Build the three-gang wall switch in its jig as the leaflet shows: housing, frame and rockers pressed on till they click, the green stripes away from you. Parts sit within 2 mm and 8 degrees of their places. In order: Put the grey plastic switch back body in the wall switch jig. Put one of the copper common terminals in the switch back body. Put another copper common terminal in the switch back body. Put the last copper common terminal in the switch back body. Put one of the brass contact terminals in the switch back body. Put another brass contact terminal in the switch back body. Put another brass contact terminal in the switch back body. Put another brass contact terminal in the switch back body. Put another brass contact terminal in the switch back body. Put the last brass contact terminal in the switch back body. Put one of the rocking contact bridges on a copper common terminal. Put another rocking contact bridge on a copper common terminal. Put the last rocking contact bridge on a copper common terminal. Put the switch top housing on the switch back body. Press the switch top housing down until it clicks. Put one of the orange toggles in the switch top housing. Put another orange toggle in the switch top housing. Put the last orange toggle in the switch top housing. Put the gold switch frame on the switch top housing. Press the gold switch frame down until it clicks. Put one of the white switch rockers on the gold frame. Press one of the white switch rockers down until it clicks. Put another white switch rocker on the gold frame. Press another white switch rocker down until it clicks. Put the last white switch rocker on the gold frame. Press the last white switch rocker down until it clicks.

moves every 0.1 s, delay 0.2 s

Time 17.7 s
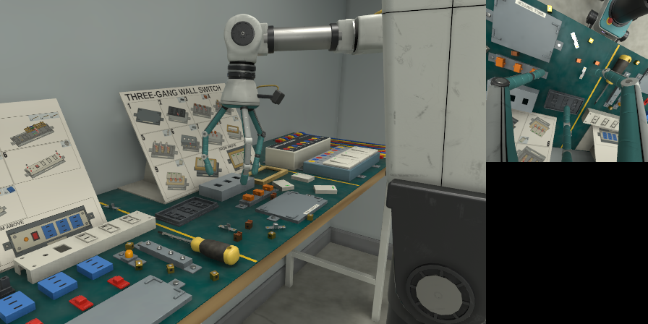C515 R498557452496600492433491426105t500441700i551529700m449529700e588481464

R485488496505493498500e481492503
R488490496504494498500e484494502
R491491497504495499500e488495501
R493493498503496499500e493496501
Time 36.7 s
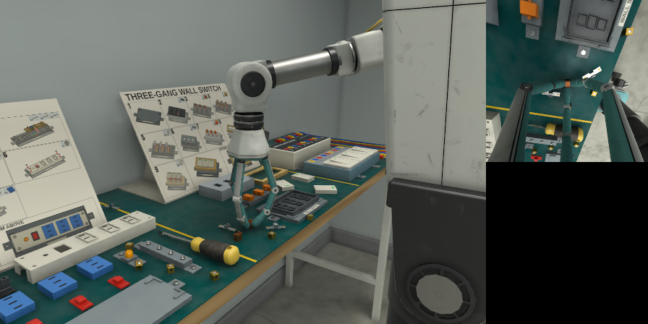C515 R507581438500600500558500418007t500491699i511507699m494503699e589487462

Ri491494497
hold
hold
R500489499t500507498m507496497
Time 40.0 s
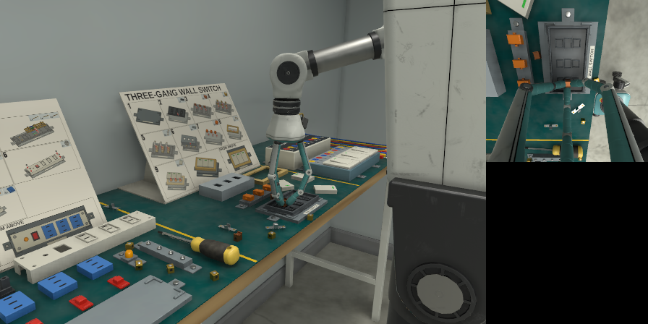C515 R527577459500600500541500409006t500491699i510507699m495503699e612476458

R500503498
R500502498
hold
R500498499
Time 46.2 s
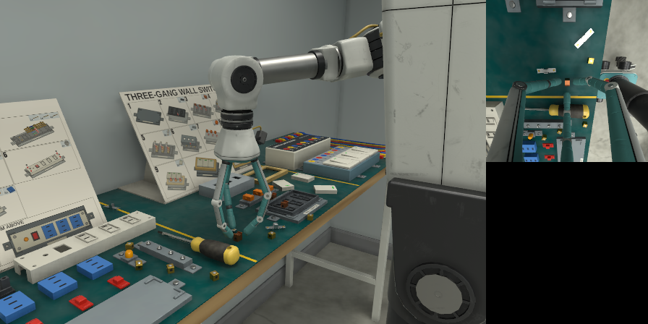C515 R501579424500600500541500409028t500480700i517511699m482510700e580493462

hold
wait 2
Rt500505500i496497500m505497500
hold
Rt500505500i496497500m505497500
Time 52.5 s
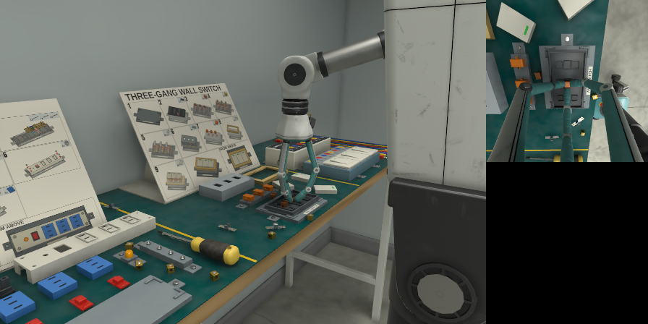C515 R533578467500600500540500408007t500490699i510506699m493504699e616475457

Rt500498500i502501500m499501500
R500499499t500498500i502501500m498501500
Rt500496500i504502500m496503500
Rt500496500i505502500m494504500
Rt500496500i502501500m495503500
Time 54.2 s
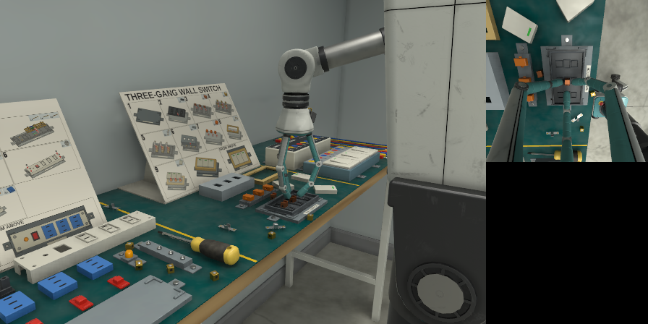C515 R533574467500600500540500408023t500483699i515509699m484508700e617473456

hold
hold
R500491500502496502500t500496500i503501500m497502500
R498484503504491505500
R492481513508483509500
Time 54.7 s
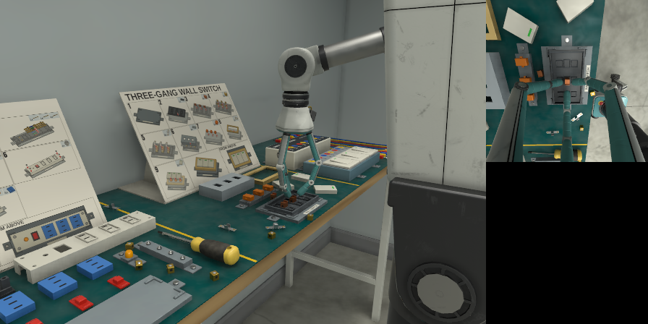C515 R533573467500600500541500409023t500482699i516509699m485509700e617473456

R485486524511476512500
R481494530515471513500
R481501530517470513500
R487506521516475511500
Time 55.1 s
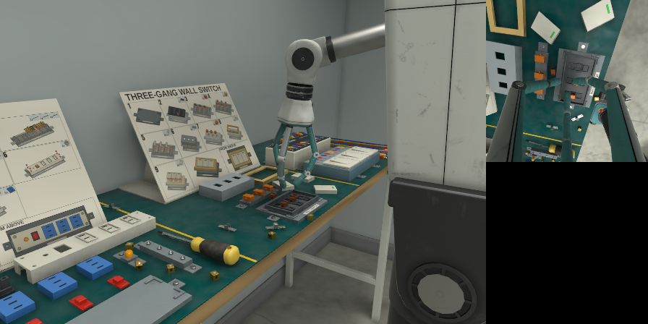C515 R528568475487599510560516422029t500479699i518510699m482511700e621469454

R493509511512481508500
R498507503507489505500
hold
hold
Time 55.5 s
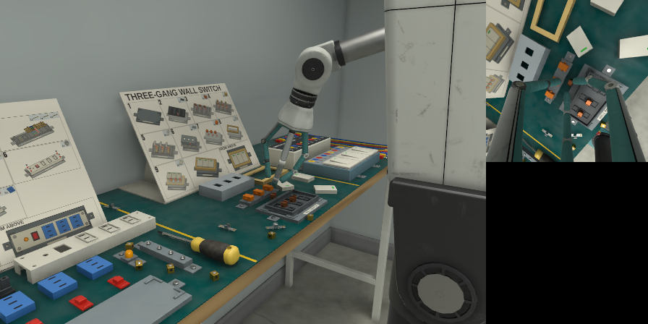C515 R524571481473594519575533443029t500479699i518510699m482511700e624468453

R500499499501500500500
hold
hold
hold
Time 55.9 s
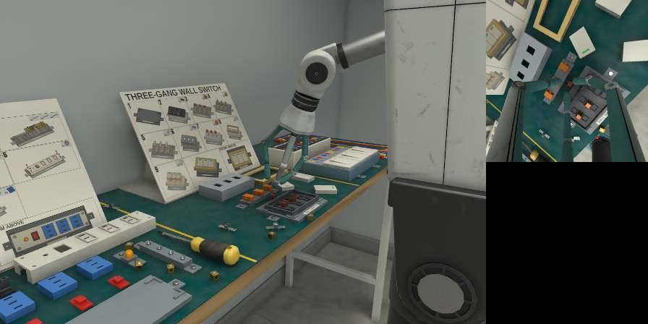C515 R524571482472594520576534444029t500479699i518510699m482511700e625468453

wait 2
R496504499500498500500t500501500i498499500m502499500
R493510500500497500500t500505499i493496498m507496498
R493515500500497500500t500502500i498499500m502499500
R495516500t500502499i497499499m503498499
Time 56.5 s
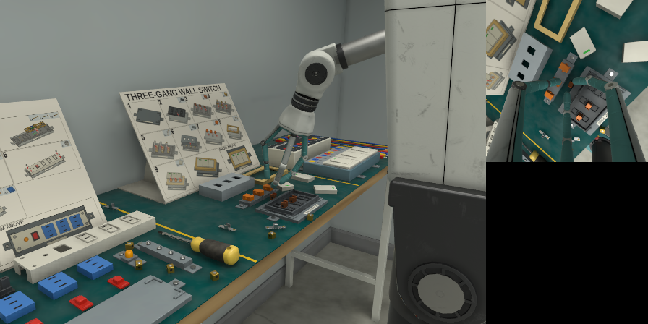C515 R523573482472594520576534445024t500481699i516509699m484509699e624469453

R498514500500499500500t500499501i502502501m498501501
R500511499
R500506499i502501501
hold
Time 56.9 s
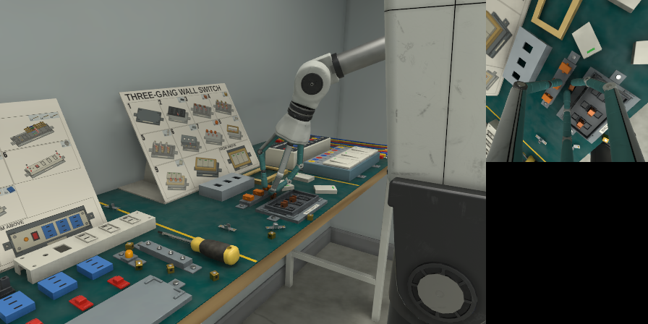C515 R522578482472594519577534447023t500481700i515509699m485509699e621471454

hold
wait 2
Ri497498500m503498500
hold
Ri497498500m504498500
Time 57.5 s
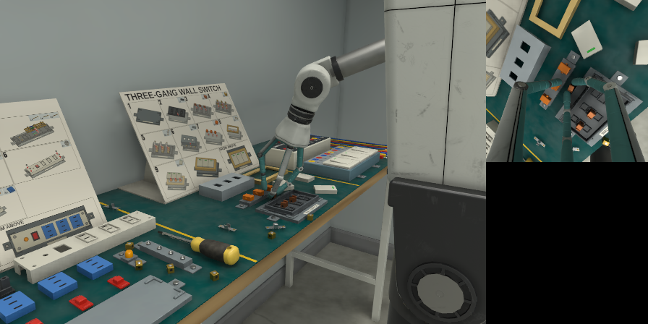C515 R522579482472594519577534447023t500481700i515509700m485509700e621471454

Ri496498500m504498500
Rm505498499
Ri495498499m505498499
hold
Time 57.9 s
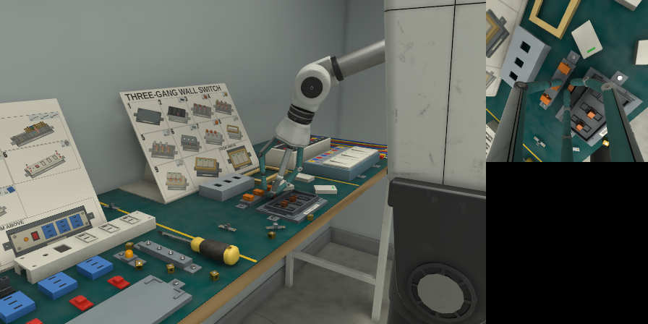C515 R522579482472594519577534447019t500481700i513507700m488506700e621471454

hold
hold
R500490498
R500480498
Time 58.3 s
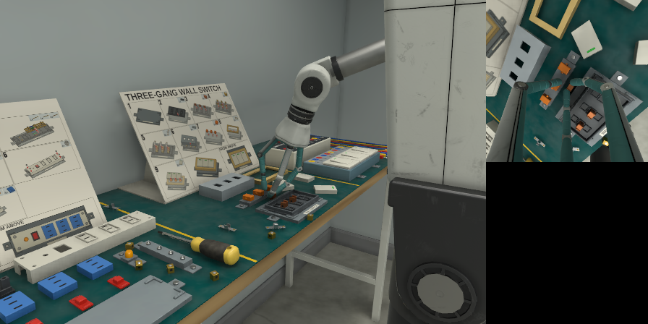C515 R522579482472594519577534447018t500481700i513507700m488506700e621471454

R499471496
R497468492
R493472484500502500500
R488477478500504500500
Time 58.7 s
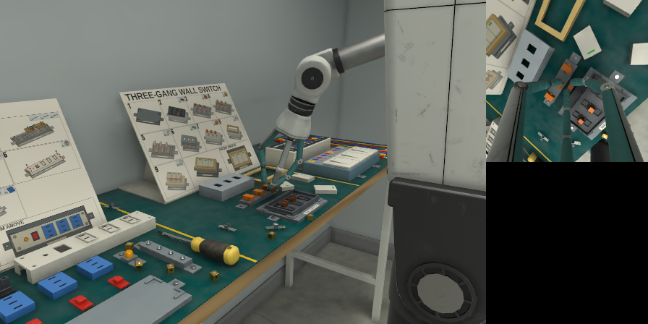C515 R521571481472594519577534447018t500481700i513507700m488506700e623469454

R483485468500508500500
R479491460500511500500
R475495453500514499500
R473497451500515499500
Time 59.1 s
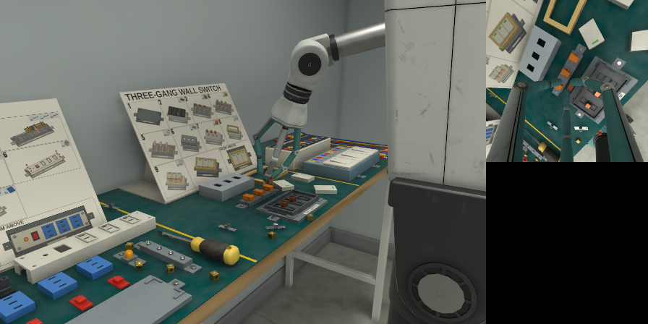C515 R517566473473594521573534441018t500481700i513507700m488506700e621470455

R475499454500516500500e465520513
R479499461500515500500e468517511
R485498470500513500500
R490498479500510500500
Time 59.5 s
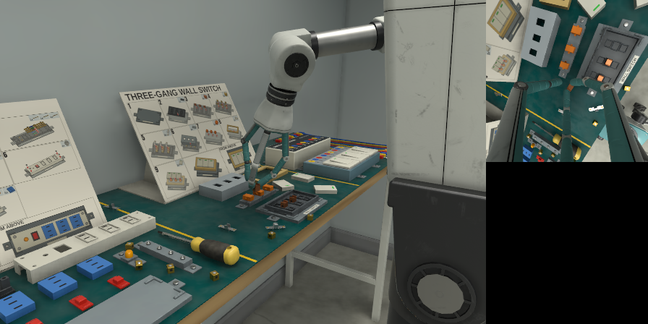C515 R508565457478594526560534428018t500481700i513507700m488506700e609477459

R494498487
hold
R500499497500501500500
hold
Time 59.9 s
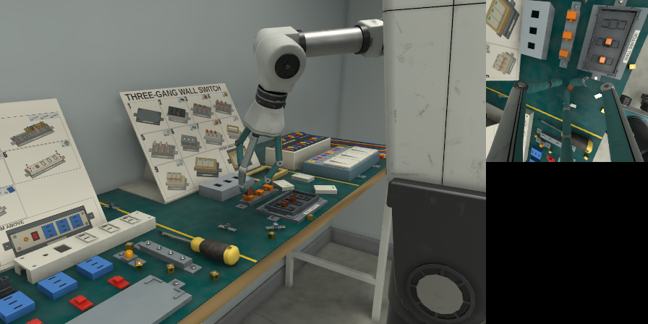C515 R506565453480594527555534424018t500481700i513507700m488506700e603481461

hold
R500499499
R500503499
R500511499
R500520498
R500526498
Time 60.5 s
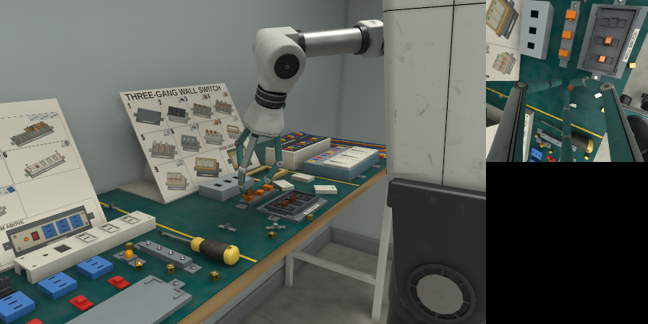C515 R506566453480594527555534423018t500481700i513507700m488506700e603481461

R500525498
R500521498
R500513499
R500507499
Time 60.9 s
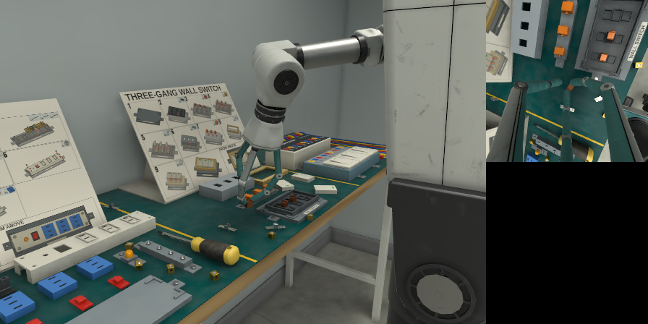C515 R506574453480594527555534423018t500481700i513507700m488506700e602484460

R500501499501500500500
hold
hold
hold
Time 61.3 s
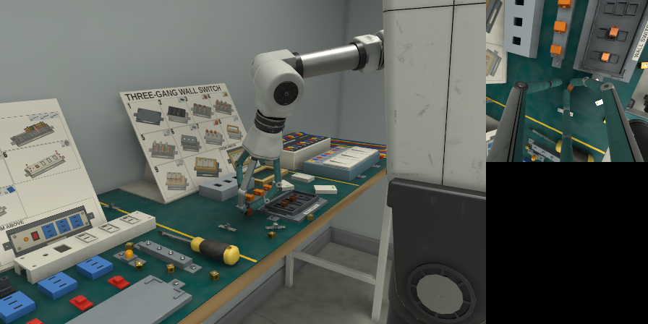C515 R506577453480594528555534424018t500481700i513507700m488506700e602485460

R500499499
R500500499
R500502499
R500503499
R500503498
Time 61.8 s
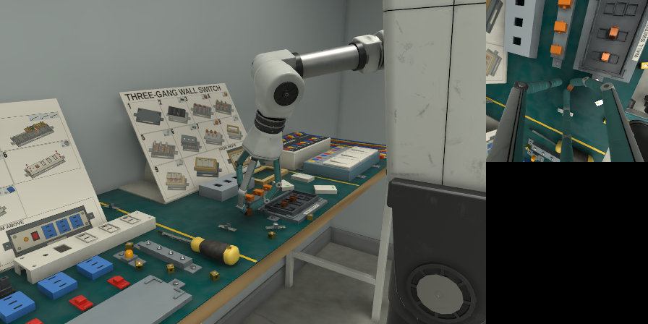C515 R506577453480594528555534424018t500481700i513507700m488506700e602485460

R500503498
R500502498
R500501499
R500500499
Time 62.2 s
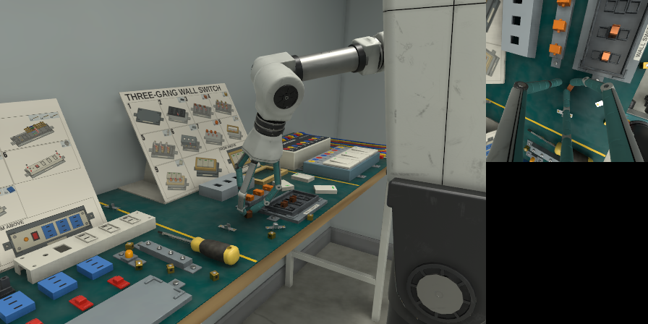C515 R506579453480594528555534424018t500481700i513507700m488506700e601486460

hold
hold
Ri498500499m502500499
Ri500501500m501500500
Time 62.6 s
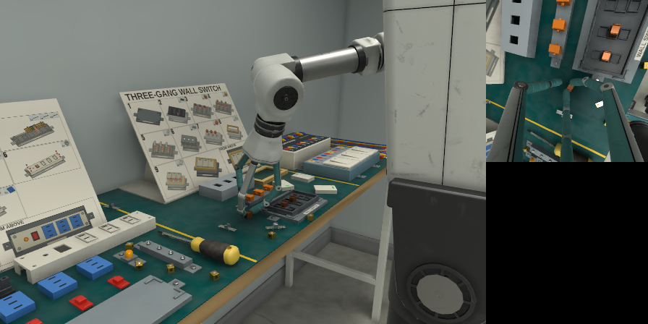C515 R506579453480594528555534424018t500481700i513506700m488505700e601486460

Rt500499500i501501500m499501500
Rt500498500i502501500m499501500
Rt500497500i502501500m498501500
Rt500496500i503502500m498502500
Ri505503500m494504500
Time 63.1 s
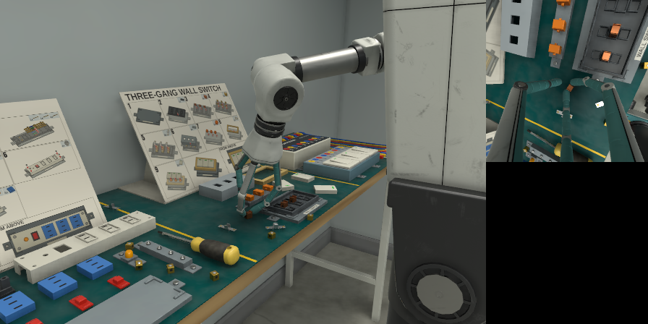C515 R506579453480594528555534424022t500479700i515507700m486506700e601486460

Rt500499500i504503500
Rt500502500
Ri500501500m500501500
hold
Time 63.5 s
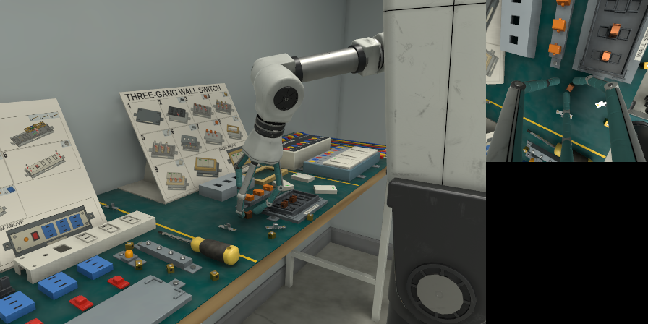C515 R506579453480594528555534424031t500478700i519511700m481510700e601486460

hold
R500493499t500501500i499499500
R500486499499501500500
R499479499495506499500
R499476499489512496500
R498480498482520493500
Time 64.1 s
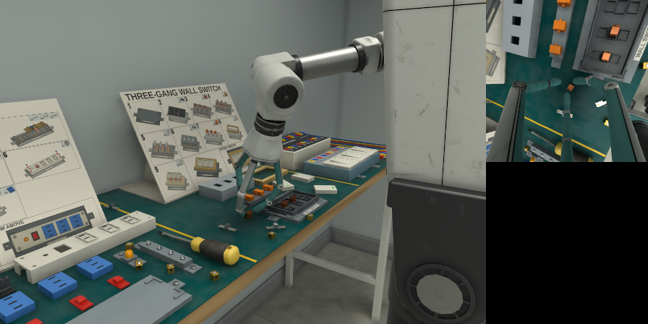C515 R506577453480594527554534423029t500480700i518510700m481511700e602485460

R497487496478525490500
R497496496479525490500
R498501497484521491500
R499503498490513494500
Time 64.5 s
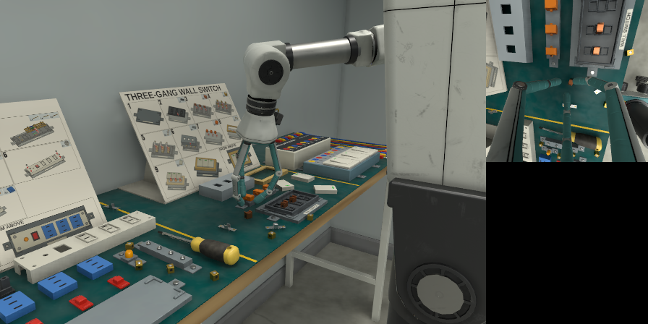C515 R506572452492599511537513408029t500480700i518510700m481511700e596486461

hold
R500500499
hold
hold
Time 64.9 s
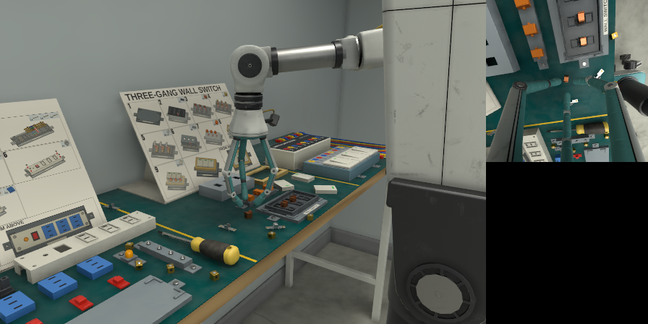C515 R506573451500600500523500403029t500480700i518510700m481511700e593488462

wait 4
R500509500500506500500
R500517501500512500500
R500522501500511500500
R500518500501507500500
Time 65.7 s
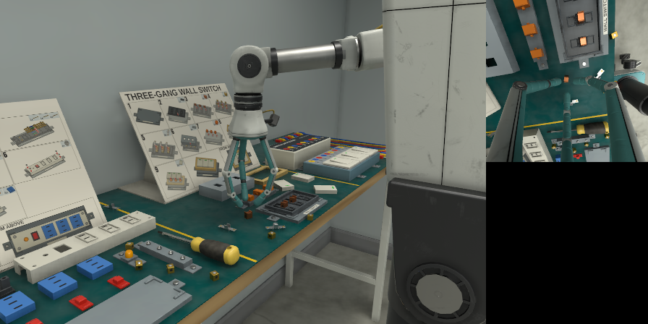C515 R506574451500600500520500402029t500480700i518510700m481511700e593489461

R500511499
hold
R500501499
hold
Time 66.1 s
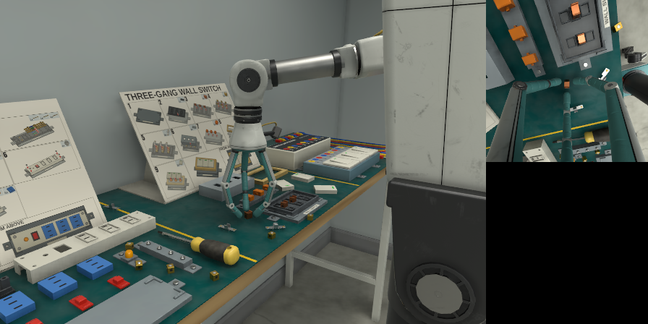C515 R506580451500600500511500401029t500480700i518510700m481511700e593490461

hold
hold
Rt500503500i496498500m504498500
Rt500506500i495497500m506497500
Ri494497500
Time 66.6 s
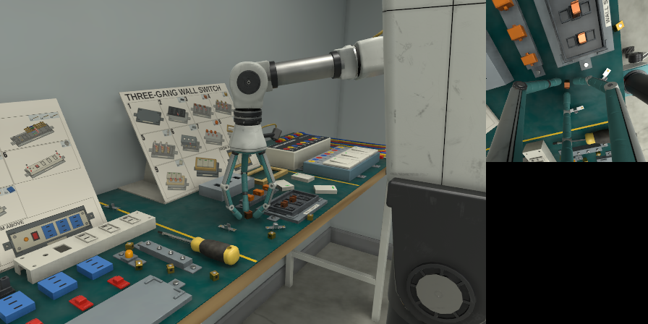C515 R506581451500600500511500401029t500480700i518510700m482511700e593491461

Rt500506500i494497500m506497500
Rt500506500i494497500m506497500
Rt500506500i495497500m506496500
Rt500500499i499499499m506496499
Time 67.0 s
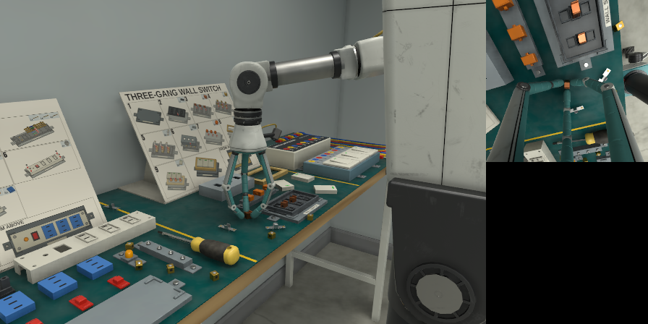C515 R506581451500600500511500401013t500487700i511506700m489507700e593490461

Rt500503498i496497498m503498498
Rt500508497i491494496m508496496
Rt500512497i486492495m510495496
Rm510494496
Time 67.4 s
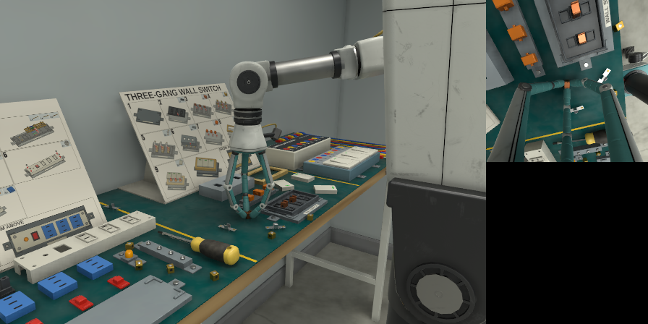C515 R506581451500600500511500401009t500488699i510506700m493504700e593490461

Rt500509497i487491495
Ri489490495
hold
hold
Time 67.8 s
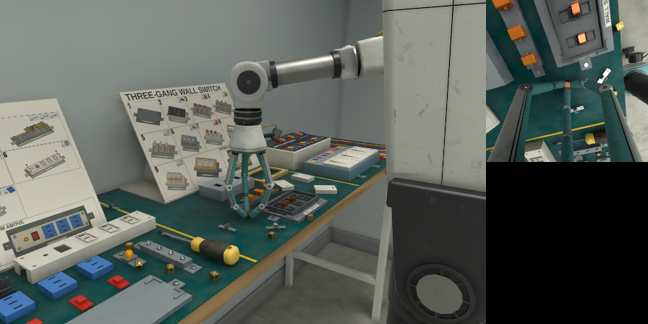C515 R506581451500600500511500401007t500490699i509507700m493504699e593491461

R500488499500499500500
R501477499500497500500
R506468503500495500500
R512467507500493500500
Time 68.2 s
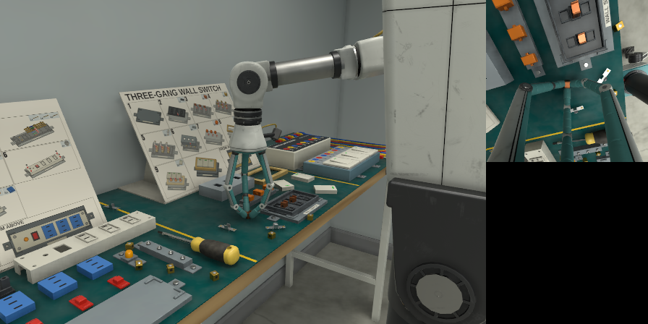C515 R506579451500600500512500401007t500490699i509506700m494504699e593490461

R523474515500491500500
R533482522500490500500
R546490532500489500500
R554495539500489500500
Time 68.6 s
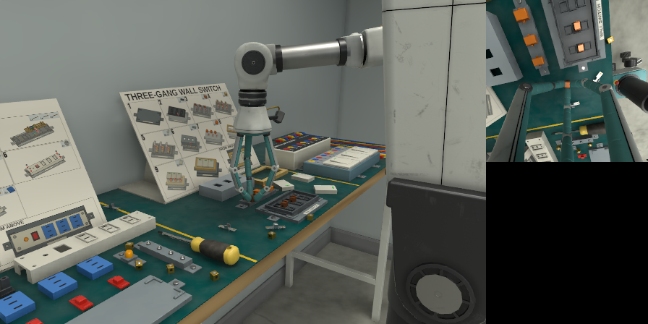C515 R511569455500600500520500402007t500490699i509506700m494504699e600484461

R557499541500489500500i489489495m509495496
R554501538500489500500
R544506530500491500500
R533511523500493500500
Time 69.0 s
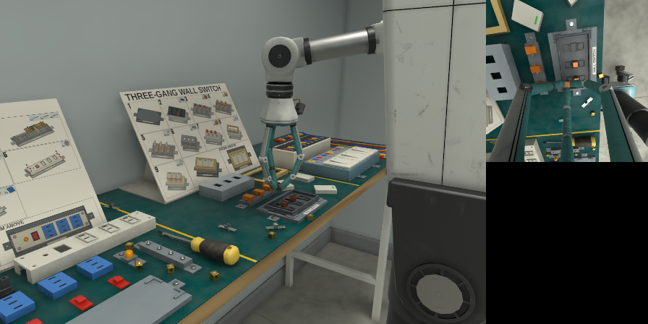C515 R528568468500600500533500406007t500490699i509506700m494504699e616474457

R519516512
R508516506501498500500
R502512500
hold
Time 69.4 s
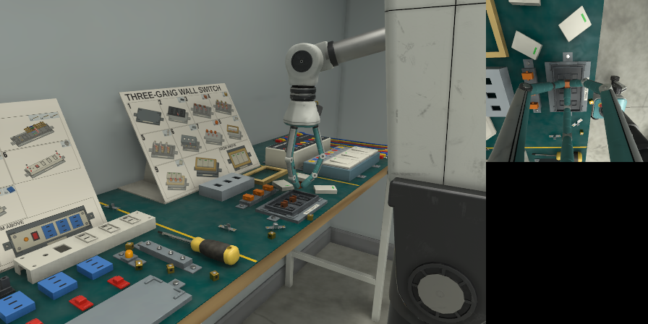C515 R539572475500600499540500408007t500489699i510506700m494504699e621471455

hold
hold
Rm508495497
hold
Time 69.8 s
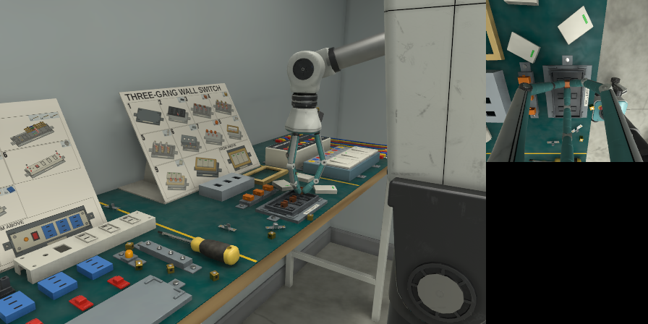C515 R539575476500600500540500409007t500489699i510506700m494504699e621472455

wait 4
R500499499m507496497
R500501499
R500503498
R500504498
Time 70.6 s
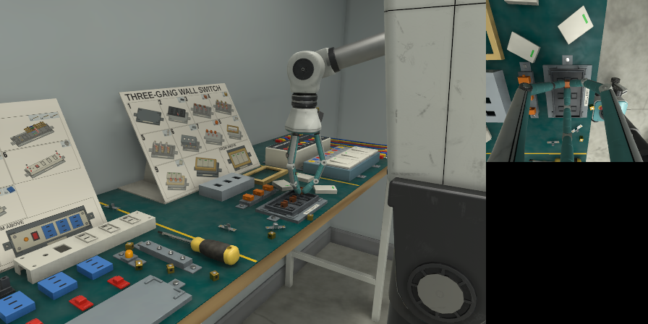C515 R539575476500600500540500408007t500490699i510506700m494504699e621472455

R500504498
R500504499
R500505498
R500504498
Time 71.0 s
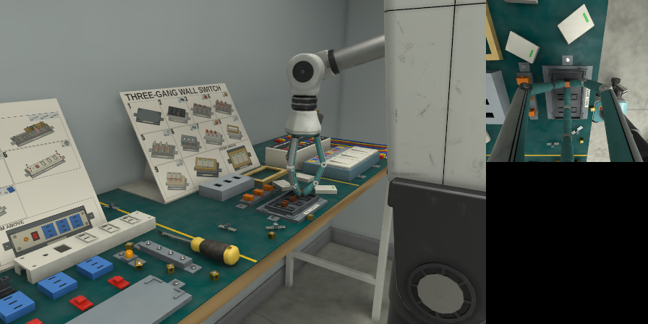C515 R539577476500600500540500408007t500490699i510506700m494504699e620472455

R500498499
hold
hold
Rt501509497i488489494m506496498
